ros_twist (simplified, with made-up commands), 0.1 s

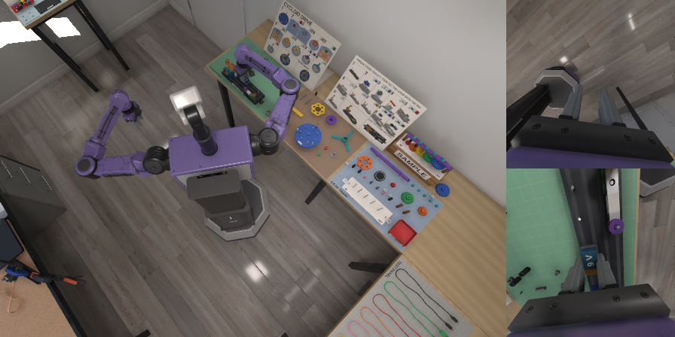R 599 -211 46, 1 0 -100, -54 84 0, 25. L 390 390 110, 0 0 -100, 98 -19 0, 31. Base. Camera -397 -141 1374, 31 -2 -95, -16 -99 -4

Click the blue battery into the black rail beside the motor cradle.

right_twist: {linear: {x: 0.000, y: 0.000, z: 0.000}, angular: {x: 0.00, y: 0.00, z: 0.00}}
right_gripper: {position: 0.016}
left_twist: {linear: {x: 0.000, y: 0.000, z: 0.000}, angular: {x: 0.00, y: 0.00, z: 0.00}}
left_gripper: {position: 0.032}
cmd_vel: {linear: {x: 0.000, y: 0.000}, angular: {z: 0.00}}
